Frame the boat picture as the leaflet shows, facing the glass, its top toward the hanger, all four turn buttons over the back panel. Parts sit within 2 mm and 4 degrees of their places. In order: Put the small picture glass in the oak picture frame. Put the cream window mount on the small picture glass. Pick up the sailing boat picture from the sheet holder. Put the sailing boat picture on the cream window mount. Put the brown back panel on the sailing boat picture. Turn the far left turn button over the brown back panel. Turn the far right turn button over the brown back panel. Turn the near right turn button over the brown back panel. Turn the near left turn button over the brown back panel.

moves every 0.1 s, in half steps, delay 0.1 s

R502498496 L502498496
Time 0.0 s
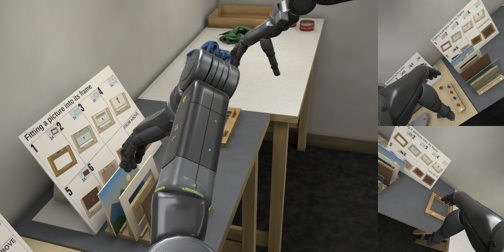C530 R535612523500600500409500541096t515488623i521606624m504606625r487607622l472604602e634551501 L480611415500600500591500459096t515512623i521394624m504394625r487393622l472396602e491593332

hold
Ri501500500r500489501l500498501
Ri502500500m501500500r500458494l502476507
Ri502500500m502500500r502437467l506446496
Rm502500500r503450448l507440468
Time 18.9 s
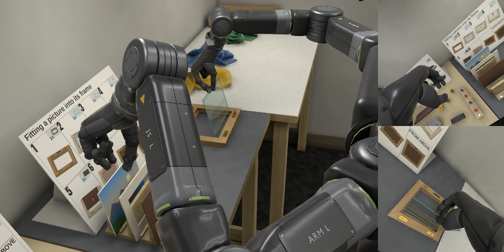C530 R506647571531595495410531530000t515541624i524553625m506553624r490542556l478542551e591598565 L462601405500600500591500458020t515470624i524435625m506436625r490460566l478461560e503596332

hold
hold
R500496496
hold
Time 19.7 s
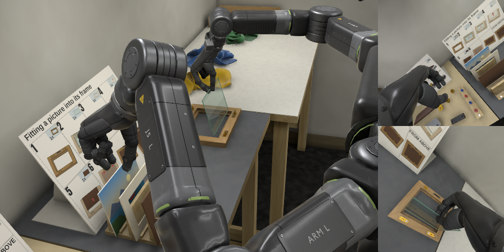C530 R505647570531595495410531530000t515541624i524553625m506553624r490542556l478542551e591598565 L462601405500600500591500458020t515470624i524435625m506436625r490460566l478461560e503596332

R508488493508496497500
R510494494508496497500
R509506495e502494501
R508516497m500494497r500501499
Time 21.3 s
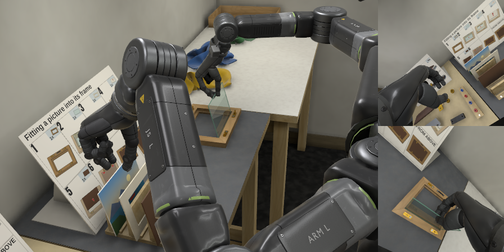C530 R509651568531595496409531528000t515539624i524554625m507554625r490543556l478542551e595599566 L462601405500600500591500458020t515470624i524435625m506436625r490460566l478461560e502596332

Rt500499500i500502500m500502500
hold
hold
R500500500499500502500t501498500i500502500m500502500
R489512504498502504500t500496500i500504500m500504500r500499502l500500502
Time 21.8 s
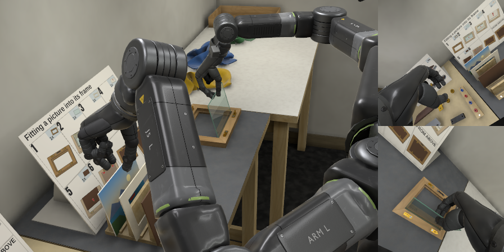C530 R509651568532595496409531528004t515538624i524556625m507556625r490543556l478542551e595599566 L462601405500600500591500458020t515470624i524435625m506436625r490460566l478461560e502596332

R476526508497502505500t500497500i500503500m500502500r500497503l500500503
R468532511498502508500t500495500i500505500m500505500r500498506l501498505
R467530513497502510500t500497500i500503500m500503500r500499504l500498503
R470530512497502510500t500494500i500505500m500506500l500500503
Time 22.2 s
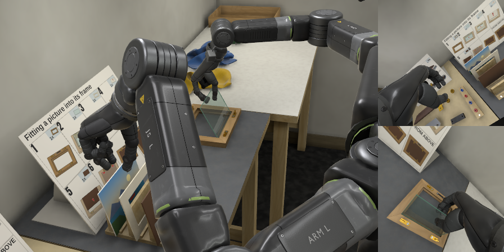C530 R504656570528596494408528528013t515533624i524561625m507561625r490540561l479540555e592601566 L462601405500600500591500458020t515470624i524435625m506436625r490460566l478461560e503596332

R471534510497502510500t500497500i500502500m500502500r500500502l500500502
R471538508t500494500i500505500m500505500
R474542507t500497500i500503500m499502500r500500502l500500501
R477540507t500494500i500506500m499505500r500500502l500500501
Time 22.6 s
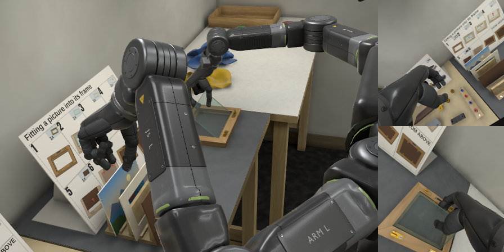C530 R498663572523597492407525529024t515528624i524566625m507567625r490540563l478540558e589604564 L462601405500600500591500458020t515470624i524435625m506436625r490460566l478461560e502596332

R479536506t500497500i500503500m500502500r500500502
R482532505t500495500i500505500m500505500r500500502e476508490
R485528504t500497500l501499501
R489520504t500496500i499505500m500504500
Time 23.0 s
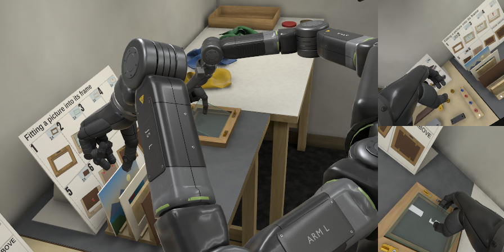C530 R494671573524597492408525529034t515523624i524573625m506571625r490540565l478540559e583607562 L462601405500600500591500458020t515470624i524435625m506436625r490460566l478461560e503596332

R495514502
R495506502i500501500m500502500
R492502503i500499500
R487498505
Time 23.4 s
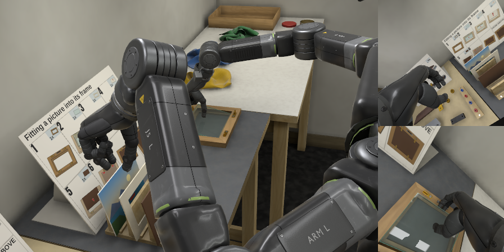C530 R492673574523597493407524529041t515520624i523576625m506575625r490540566l479539559e581609561 L462601405500600500591500458020t515470624i524435625m506436625r490460566l478461560e503596332

R485496504i500499500
R488496501m500499500
hold
R502498501
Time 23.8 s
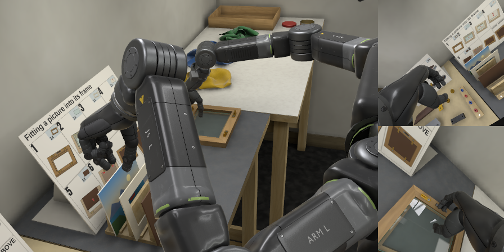C530 R490673574523597493407524529040t515520624i523575625m506575625r490540566l479539559e578609560 L462601405500600500591500458020t515470624i524435625m506436625r490460566l478461560e503596332

hold
hold
hold
R501484498t500502500i500498500m500498500
R499468493t500508500i500492500m500492500
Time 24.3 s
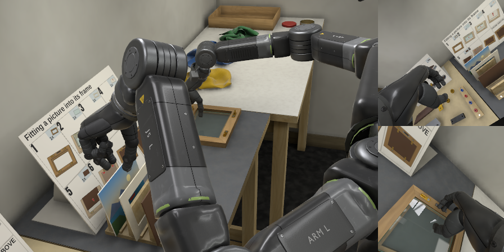C530 R490673574523597493407524529040t515520624i523575625m506574625r490540566l479539559e578609560 L462601405500600500591500458020t515470624i524435625m506436625r490460566l478461560e503596332

R493450472t500501500i501500500m500500501
R486446447t501507499i500497499m500498499r500500499l500500499
R476452417t500502500i500496500m500496500r499500500l500500501
R470462397500502500500t500503500i500496500m500495500l500500501e477480489
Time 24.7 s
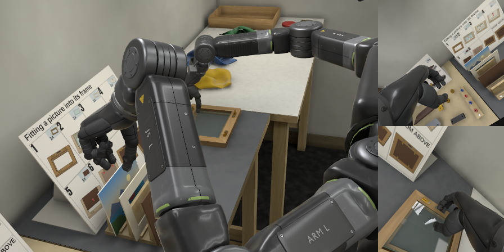C530 R488666570523597493407524529032t515524624i524571625m506571625r490540566l479539559e578606560 L462601405500600500591500458020t515470624i524435625m506436625r490460566l478461560e503596332

R468470387t500502501i500497501m500496501r500500501e466480483
R467472389t500502500i500499500m500499500
R470472388499500502500t501509498i499496499m500496498r500501498l500500498
R470472388t500501500i500498500m500499500r500500499l500500499
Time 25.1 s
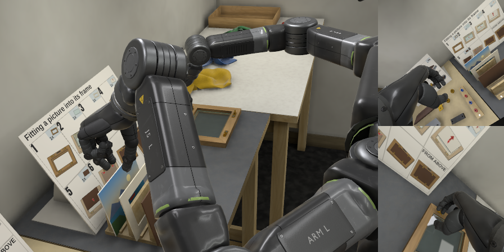C530 R482660550523597493408524530023t515528624i524567626m506566626r490540566l479539560e572603557 L462601405500600500591500458020t515470624i524435625m506436625r490460566l478461560e503596332

R470470388t500506498i500496499m500496499r500500499l500500499
R467470389t499497501i500500501m500501501r500500501l501500501e446482460
R467472389e441482456
R468472391502502501500e443480452
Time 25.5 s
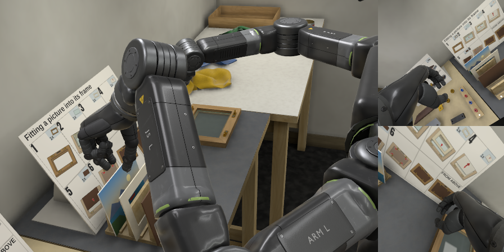C530 R476655528522597492407523530015t515533623i523563625m506563625r490540565l479539559e563601552 L462601405500600500591500458020t515470624i524435625m506436625r490460566l478461560e503596332

R471474390e443486448
R470470388e441482438
R469472389e442484432
R470472388499500502500e444484428
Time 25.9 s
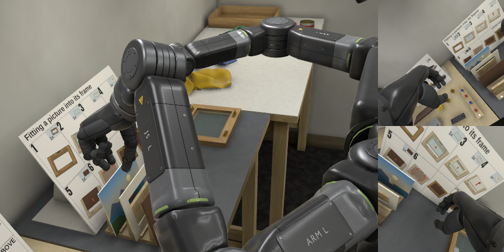C530 R469650508521597493408522531020t515530624i523564626m506565625r490540566l479539560e552597542 L461601405500600500591500458020t515470624i524435625m506436625r490460566l478461560e502596332

R471474390
R471472390
R469470389501502503500
R469470389
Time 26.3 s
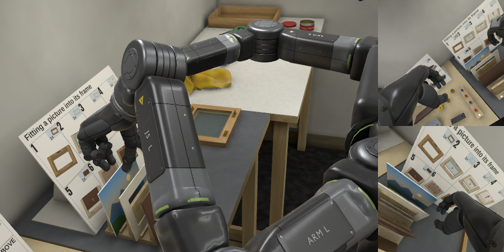C530 R463645486521598493408522531020t515530624i523564626m506565625r490540566l479539560e542594528 L461601405500600500591500458020t515470624i524435625m506436625r490460566l478461560e503596332

R471474395e459482400
R474478407
R485496435
R493512463
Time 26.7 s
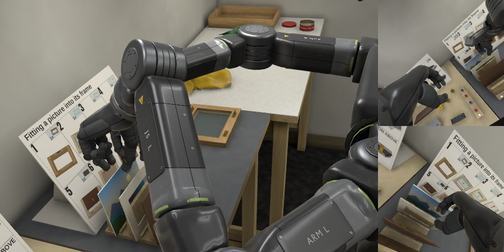C530 R457641466520598493408521532020t515530624i523564626m506565625r490540566l479539560e534591510 L461601405500600500591500458020t515470624i524435625m506436625r490460566l478461560e503595332

R499516488
hold
hold
hold
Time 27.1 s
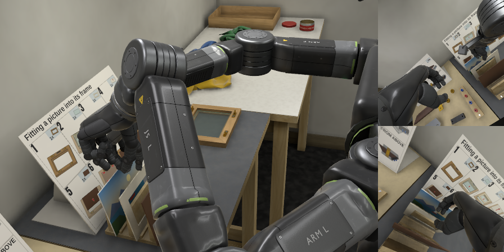C530 R455643461520598493408521532020t515530624i523564626m506565625r490540566l479539560e533593505 L461601405500600500591500458020t515470624i524435625m506436625r490460566l478461560e502595333

hold
hold
hold
R505498504
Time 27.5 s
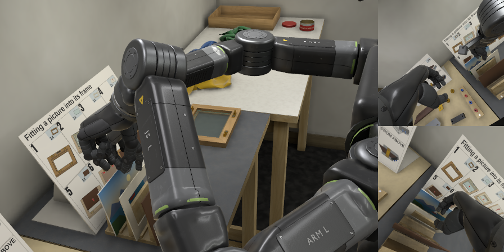C530 R455643461520598493408521532020t515530624i523564626m506565625r490540566l479539560e533593505 L462601405500600500591500458020t515470624i524435625m506436625r490460566l478461560e502595332

hold
hold
hold
R504506500t500503500i500497499m500497500
R507516499t501503499m500498499
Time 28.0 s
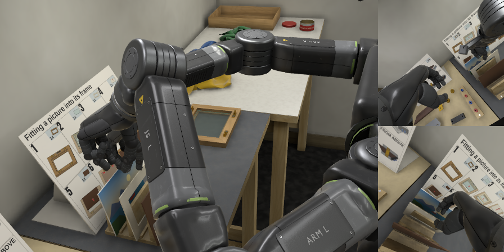C530 R455643462520598493408521532020t515530624i523564626m506565625r490540566l479539560e533593506 L462601405500600500591500458020t515470624i524435625m506436625r490460566l478461560e502595332

R510526498t501509498i500495499m500496499r500500498l500500498
R512532499t500501500i501500500m500499500r500499500l500499500
R512532499t500506498i500498499m500497499r500500499l500500499
R509526500t499497501i500500501m500499500r500500501l500500501
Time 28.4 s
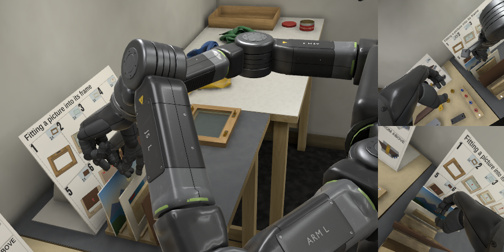C530 R456647461520598493408521532010t516536623i523560625m506561625r490540565l479539559e533595506 L461601405500600500591500458020t515470624i524435625m506436625r490460566l478461560e502595332

R507514499t500501501i500497501m500496501
R504506500
Rt500503501i500494500m500496501
Rt500504501i500494500m500495500
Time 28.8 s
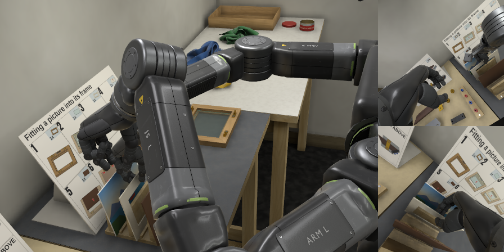C530 R457651461520598493408521532008t515536624i524559626m506558626r490540566l479539560e533598507 L461601405500600500591500458020t515470624i524435625m506436625r490460566l478461560e502595332

Rt500504500i500494500m500494500
Rt500506499i500495499
Rt500507497i499496498m500498498
Rt501514495i498494497m500496496r500500497l500500497
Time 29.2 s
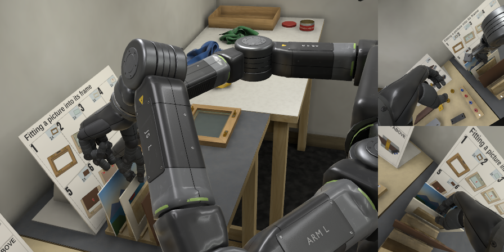C530 R457651461520598493408521532000t515538625i524553626m506553626r490540566l479539560e533598507 L462601405500600500591500458020t515470624i524435625m506436625r490460566l478461560e502595332

Rt502519492i498492496m499493495l501500497
R504496502t502517493r500500497
R504482502i498491497r500500497l501501497
R503464504t502516494
